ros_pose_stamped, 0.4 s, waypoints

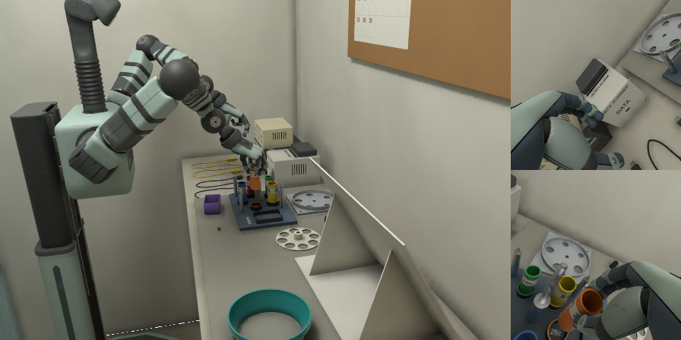R 487 -72 154, 10 24 -97, 92 -38 0, 21, tips 12 21 104, 20 55 106, 5 54 105, -8 36 46. L 471 192 196, 1 0 -100, -100 0 -1, 44, tips 12 -11 104, 20 -67 105, 5 -68 105, -8 -34 56. Base. Camera 280 -1306 620, 16 92 -35, 98 -18 -5
right_pose: {position: {x: 0.4866, y: -0.0721, z: 0.1544}, orientation: {x: -0.825, y: -0.550, z: -0.110, w: 0.072}}
right_gripper: {position: 0.0215}
right_thumb: {thumb_x: 0.0119, thumb_y: 0.0207, thumb_z: 0.1045}
right_index: {index_x: 0.0202, index_y: 0.0554, index_z: 0.1058}
right_middle: {middle_x: 0.0048, middle_y: 0.0542, middle_z: 0.1053}
right_ring: {ring_x: -0.0083, ring_y: 0.0365, ring_z: 0.0464}
left_pose: {position: {x: 0.4713, y: 0.1922, z: 0.1965}, orientation: {x: -0.706, y: 0.708, z: -0.003, w: 0.005}}
left_gripper: {position: 0.0445}
left_thumb: {thumb_x: 0.0124, thumb_y: -0.0107, thumb_z: 0.1043}
left_index: {index_x: 0.0196, index_y: -0.0675, index_z: 0.1052}
left_middle: {middle_x: 0.0054, middle_y: -0.0682, middle_z: 0.1050}
left_ring: {ring_x: -0.0083, ring_y: -0.0338, ring_z: 0.0555}
base: {forward: 0.0000, left: 0.0000, turn_left: 0.000}

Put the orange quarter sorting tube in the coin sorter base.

right_pose: {position: {x: 0.4865, y: -0.0716, z: 0.1162}, orientation: {x: -0.824, y: -0.551, z: -0.109, w: 0.072}}
right_gripper: {position: 0.0064}
right_thumb: {thumb_x: 0.0133, thumb_y: 0.0337, thumb_z: 0.1014}
right_index: {index_x: 0.0189, index_y: 0.0472, index_z: 0.1035}
right_middle: {middle_x: 0.0048, middle_y: 0.0497, middle_z: 0.1039}
right_ring: {ring_x: -0.0082, ring_y: 0.0365, ring_z: 0.0463}
left_pose: {position: {x: 0.4708, y: 0.1923, z: 0.1968}, orientation: {x: -0.706, y: 0.708, z: -0.003, w: 0.005}}
left_gripper: {position: 0.0441}
left_thumb: {thumb_x: 0.0125, thumb_y: -0.0112, thumb_z: 0.1043}
left_index: {index_x: 0.0195, index_y: -0.0670, index_z: 0.1052}
left_middle: {middle_x: 0.0054, middle_y: -0.0680, middle_z: 0.1049}
left_ring: {ring_x: -0.0082, ring_y: -0.0338, ring_z: 0.0556}
